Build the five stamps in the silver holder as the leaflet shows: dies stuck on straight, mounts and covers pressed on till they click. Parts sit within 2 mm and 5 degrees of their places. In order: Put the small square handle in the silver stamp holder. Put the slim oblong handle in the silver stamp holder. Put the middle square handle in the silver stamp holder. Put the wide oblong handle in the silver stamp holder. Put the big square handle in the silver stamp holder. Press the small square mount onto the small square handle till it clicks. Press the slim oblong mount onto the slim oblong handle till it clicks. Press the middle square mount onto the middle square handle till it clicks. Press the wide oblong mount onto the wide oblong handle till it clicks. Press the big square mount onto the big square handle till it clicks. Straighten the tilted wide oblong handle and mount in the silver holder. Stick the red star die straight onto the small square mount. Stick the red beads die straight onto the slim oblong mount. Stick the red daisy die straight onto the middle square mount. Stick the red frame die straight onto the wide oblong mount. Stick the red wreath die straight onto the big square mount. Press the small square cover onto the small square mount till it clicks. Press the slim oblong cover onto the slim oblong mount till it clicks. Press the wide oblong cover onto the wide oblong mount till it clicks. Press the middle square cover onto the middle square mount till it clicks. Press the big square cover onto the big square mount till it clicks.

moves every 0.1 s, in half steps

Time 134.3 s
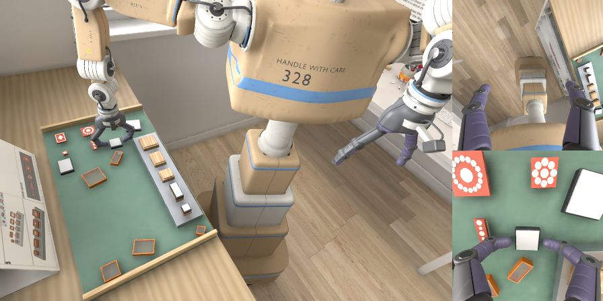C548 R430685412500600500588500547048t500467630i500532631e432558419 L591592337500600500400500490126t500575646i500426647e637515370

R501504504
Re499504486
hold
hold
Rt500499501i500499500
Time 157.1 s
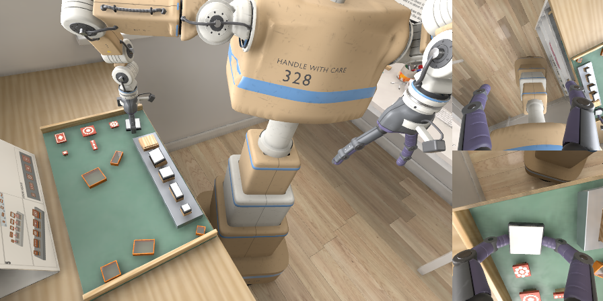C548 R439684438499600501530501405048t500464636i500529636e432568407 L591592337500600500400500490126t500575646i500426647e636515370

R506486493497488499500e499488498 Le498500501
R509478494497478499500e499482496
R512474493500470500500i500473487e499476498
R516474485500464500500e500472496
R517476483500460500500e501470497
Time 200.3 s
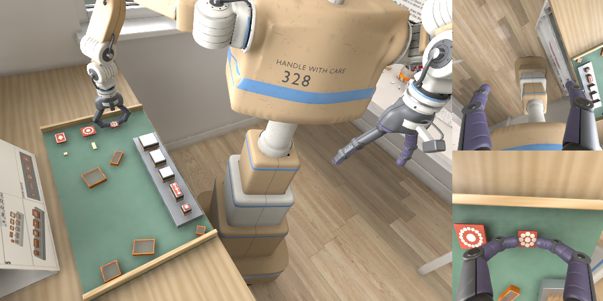C548 R423683434500600500585500552025t500478630i500520631e442562448 L592592337500600500400500490126t500575646i500426647e636516370

Rt500501498i500495497
R501492502
R501486502t500503499i500494498
R501482502
R504478499t500504499i500494498
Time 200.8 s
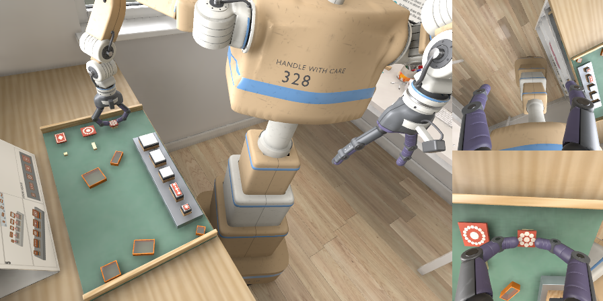C548 R423681434500600500585500552024t500478630i500518630e443560448 L591592337500600500400500490126t500575646i500426647e636516370

R515476490t500505498i500493497
R529474476
R544474459
R556474447
R566476439
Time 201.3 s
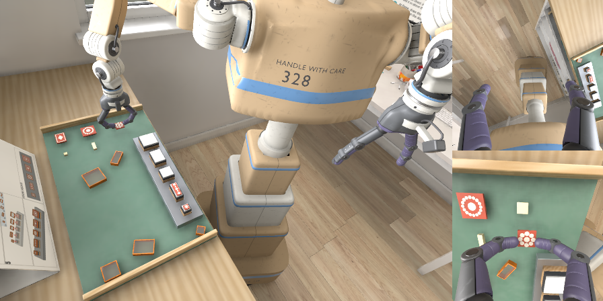C548 R433675424500600500585500552024t500478630i500518630e443555448 L592592337500600500400500490126t500575646i500426647e636516370

R567478437
R567480437
R567480437e483508473
R569484436e478518461
R567488437
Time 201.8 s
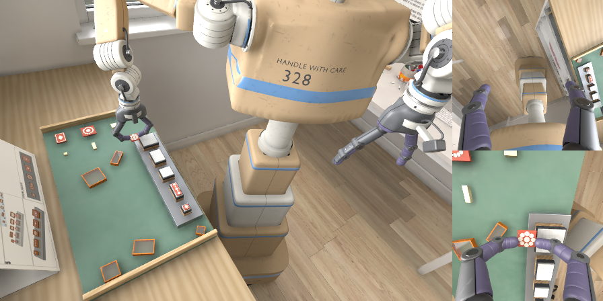C548 R450671407500600500585500552024t500478630i500518630e439555440 L591592337500600500400500490126t500575646i500426647e637515370

R568492438
R566492439500502500500
R569494436
R569496436
R567500437
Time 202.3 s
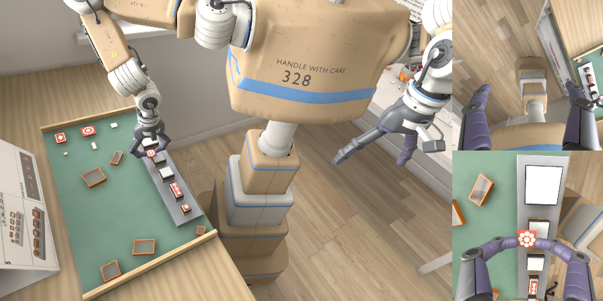C548 R467670390500600500586500552024t500478630i500518630e432563417 L591592337500600500400500490126t500575646i500426647e637515370

R568502438
R560502446
R549502457
R532504472
R516506487
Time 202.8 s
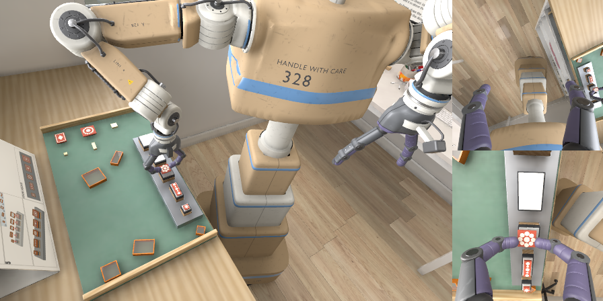C548 R479671379500600500586500552024t500478630i500518630e434572391 L592592337500600500400500490126t500575646i500426647e637515370

R507504497
R503502501
hold
hold
hold
R501498504
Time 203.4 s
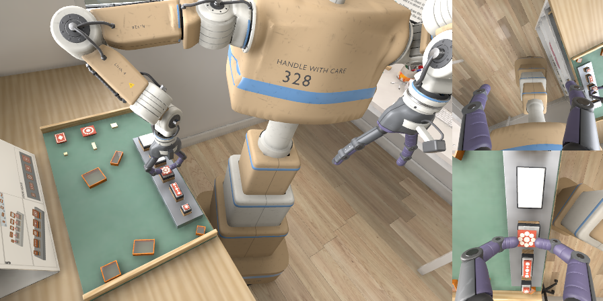C548 R479672378500600500586500552024t500478630i500518630e435573389 L591592337500600500400500490126t500575646i500426647e637515370

hold
hold
hold
R503500503499500503500
R506504504497502503500
R506504504
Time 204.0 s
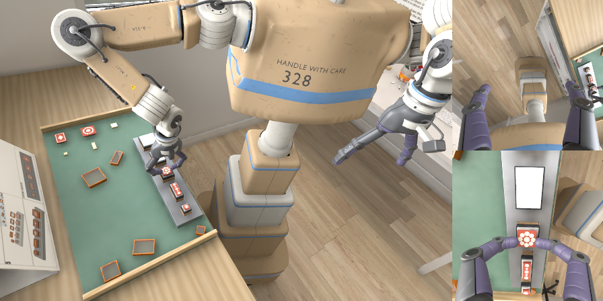C548 R480673379499600499586502551024t500478630i500518630e435573388 L591592337500600500400500490126t500575646i500426647e637515370

R503502503
R503500503
R503500503t500504498i500495498
Rt500501500i500498500
Rt500499500i500501500
Rt500497500i500503500
hold
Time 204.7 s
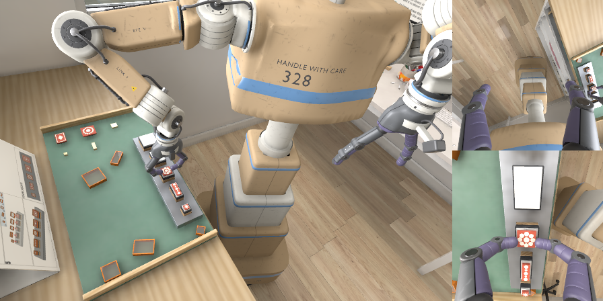C548 R480674379499600499586502551027t500476630i500520630e436574387 L591592337500600500400500490126t500575646i500426647e637515370

hold
Rt500500501i500503500
Rt500501500
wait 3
R501496502
R501494502
R503492501
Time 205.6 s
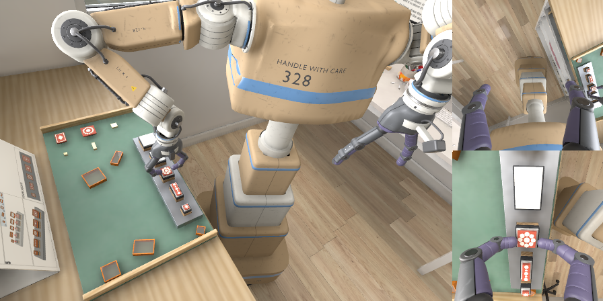C548 R480674379499600499586502551030t500476630i500523630e436574388 L591592337500600500400500490126t500575646i500426647e637515370

R503490501t500505500i500496500
R503490501
R501492502t500505500i500496500
R501494504t500503500i500496500
Ri500496500
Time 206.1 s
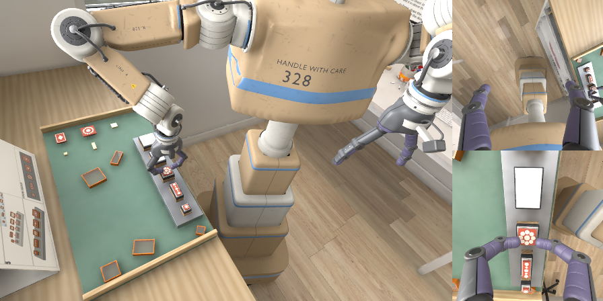C548 R480672379499600499586502551021t500481630i500519630e435573388 L591592337500600500400500490126t500575646i500426647e637515370

R503498501t500499500i500500501
R503500501t500500499i500497499
R501502502t500501500i500499500
R501504504t500501500i500497499
R501504504t500503499i500495498
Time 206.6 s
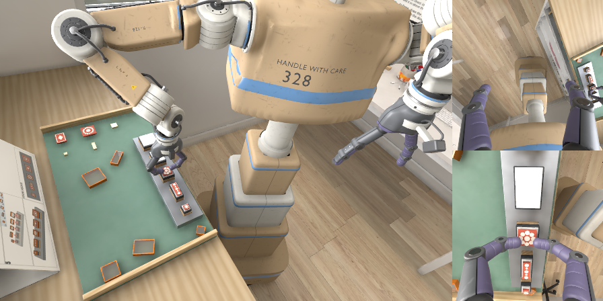C548 R480673379499600499586502551017t500482630i500516630e436574388 L591592337500600500400500490126t500575646i500426647e637515370

R503502501t500501500i500499500
R503502501t500502499i500497499
Rt500504499i500495499
hold
hold
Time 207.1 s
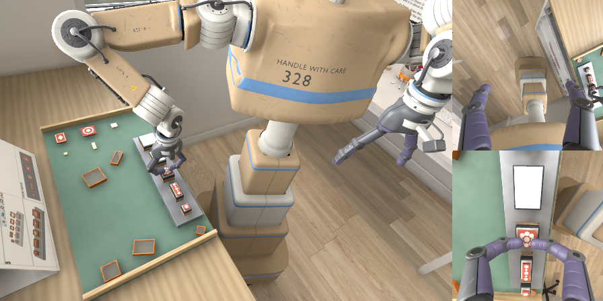C548 R480674379499600499586502551008t500486628i500511628e436574388 L592592337500600500400500490126t500575646i500426647e637515370

Ri500499500
Rt500499501i500502501
Rt500498502i500504502
R503500503
R503502503i500504502
Rt500498502i500504502
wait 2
R501496504t500497502i500504503
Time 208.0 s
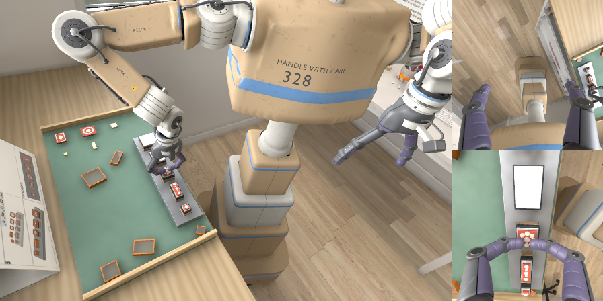C548 R480674379498600499586502551008t500487628i500511628e436574388 L591592337500600500400500490126t500575646i500426647e636515370

R500490504t500496502i500505503
R493486505502500499500t500496502i500506502
R481484507503500497500t500497501
R454486519
R427488527t500495500i500505500
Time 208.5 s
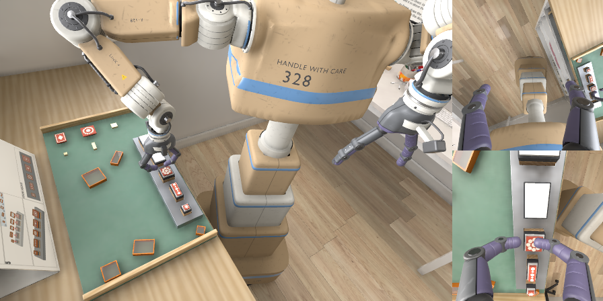C548 R473671381500600500586500551019t500482630i500518630e433570396 L591592337500600500400500490126t500575646i500426647e637515370

R408492535t500492500i500508500e487462624
R396496537t500493500e498468624
R395502538t500496500
R394504538
R394508538
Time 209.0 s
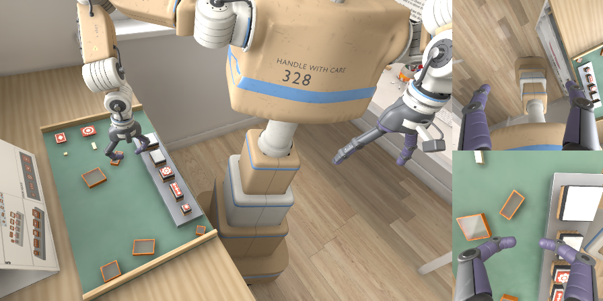C548 R446672390501600500586499551034t500474630i500525630e433562424 L591592337500600500400500490126t500575646i500426647e637515370

R393510539499498503500
R393512539e506496526
R395512540
R393512539
R393514539
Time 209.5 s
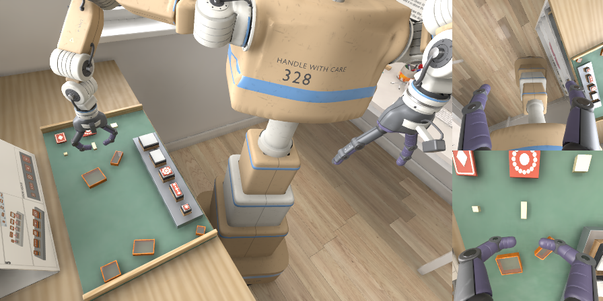C548 R417676400500600500586500551034t500474630i500525630e434560429 L591592337500600500400500490126t500575646i500426647e637515369

R395514538
R400512536
R427506527e493524471
R455502518e494520481
R475500512501500502500e499516486
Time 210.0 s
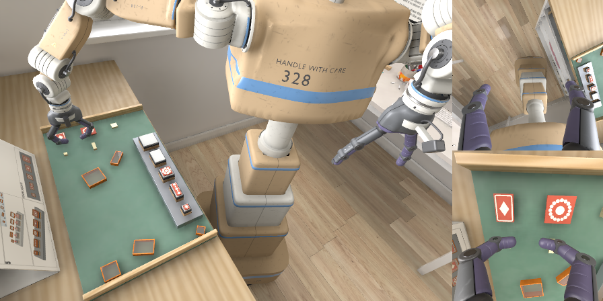C548 R398679407500600500586500552034t500474630i500525630e432565422 L591592337500600500400500490126t500575646i500426647e637515370

R474498510e498514479
R474500510e497506465
R468496511500500504500e494498453
R465496510e497502439
R473498509e499516438
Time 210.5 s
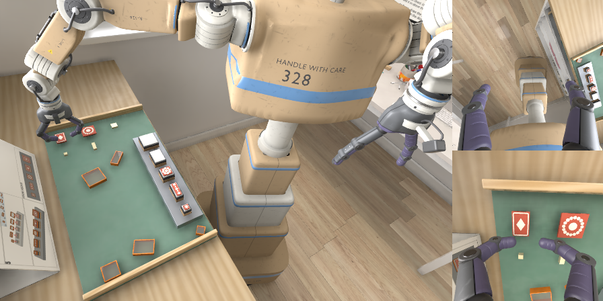C548 R389680408499600500585501552034t500474630i500525630e432566412 L591592337500600500400500490126t500575646i500426647e637515370

R480500508499500503500e502530450
R490500508498500501500e504538466
R486498501e510550481
R482498499498498501500e508560499
R496500510499500498500e509562518
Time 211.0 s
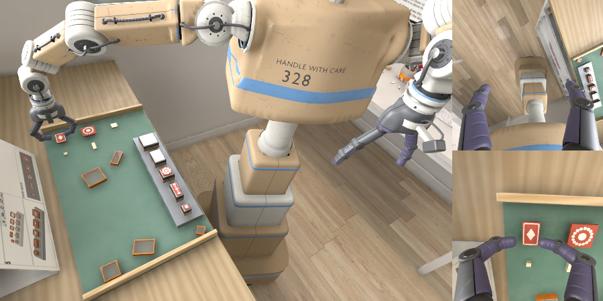C548 R383681409498600501585501553034t500474630i500525630e433577404 L591592337500600500400500490126t500575646i500426647e637515370

R508500514e507544523
R508498510e504524520
R505496502e501508508
Re497502503
hold
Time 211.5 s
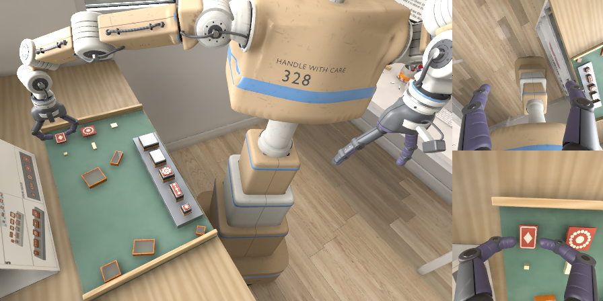C548 R384681411500600500585500552034t500474630i500525630e434583408 L592592337500600500400500490126t500575646i500426647e637515370

R503494503500500500500
hold
hold
R506502498
R506508500
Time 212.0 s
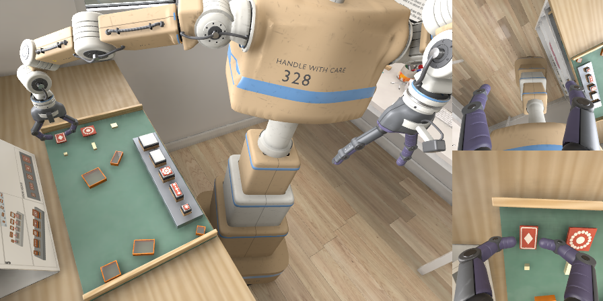C548 R384682411500600500585500552034t500474630i500525630e434583408 L591592337500600500400500490126t500575646i500426647e637515370

R507510501
R505504502
hold
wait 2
Rt500506500i500495500
hold
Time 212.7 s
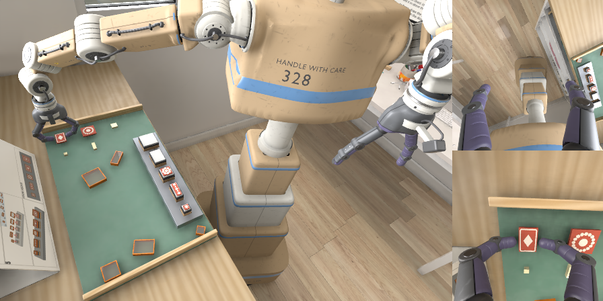C548 R384684411500600500585500552033t500475630i500525630e435585409 L591592337500600500400500490126t500575646i500426647e637515370

hold
Rt500503500i500495500
Rt500498499i500499499
Rt500500499i500496498
R504494500t500501498i500495497
R504488500t500502499i500494498
R504482500
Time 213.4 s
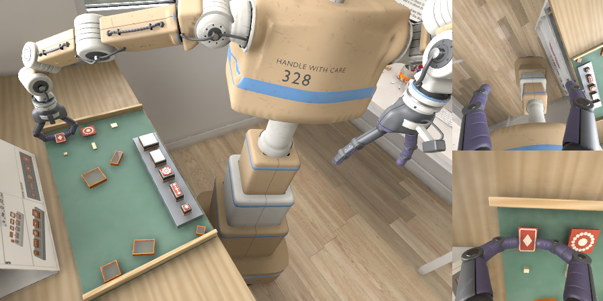C548 R384683411500600500585500552024t500479629i500519630e434584409 L591592337500600500400500490126t500575646i500426647e637515370

R506480500t500503499i500494499e495482487
R507480495t500505498i500494498e494470479
R510482494500498500500i500493497e494458474
R513484499499500503500e491450484
R512484502e494444500
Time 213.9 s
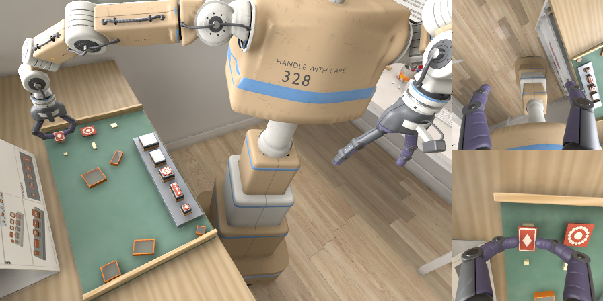C548 R385680410499600500585501552024t500479630i500519630e433575404 L591592337500600500400500490126t500575646i500426647e637515370

R527488504500502500500e496444521
R557490497500500496500e495438536
R578488490e498438539 Le495500498
R583482486
R584482484
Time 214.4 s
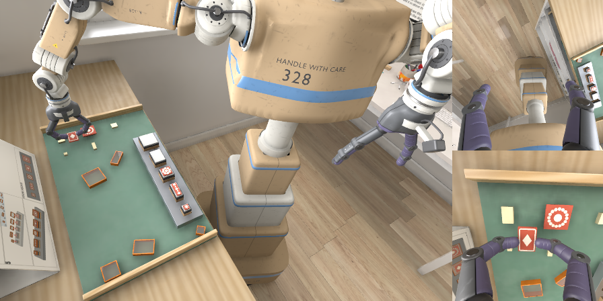C548 R399677409500600499585501552023t500479630i500519630e432558413 L591592337500600500400500490126t500575646i500426647e637515369

R584484484
R585486486
R583486486
R585486486
R585488486
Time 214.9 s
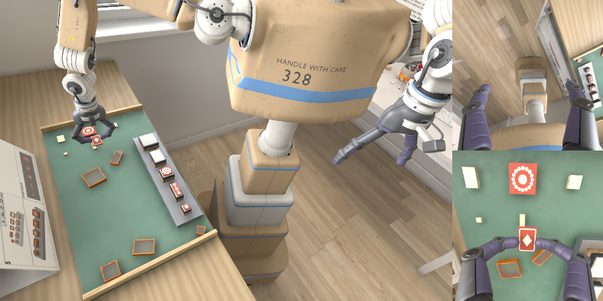C548 R420674404500600500585501552023t500479630i500519630e433550417 L591592337500600500400500490126t500575646i500426647e637515369

R583490486
R585490486
R585490486
R583492486
R585494486
